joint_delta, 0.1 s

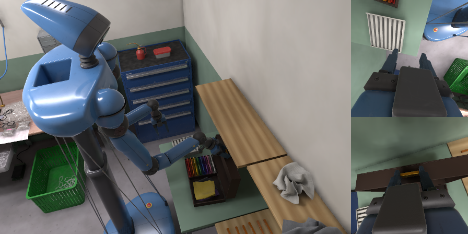R joints -19 10 86 -22 -56 32, 634 -97 243, 70 -8 -70, -12 -99 0, 50. L joints 15 -24 125 9 -95 -104, 308 239 211, 13 -13 -98, -99 0 -13, 60. Torso joints 841. Base. Camera 201 -1064 1463, 12 75 -66, 97 -24 -9

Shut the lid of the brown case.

R494483526498488502496 B500500500
